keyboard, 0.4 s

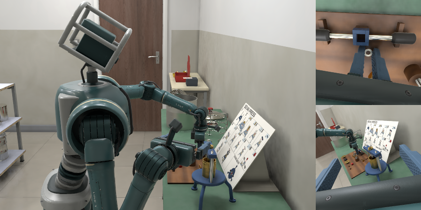R 84 332 843, 47 7 88, 88 3 -48, 110. L 210 638 1463, 0 100 0, -19 0 -98, 14. Base. Camera 655, 0 26 97, 100 0 0

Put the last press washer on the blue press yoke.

L> a4 r63 s54 e1 x4
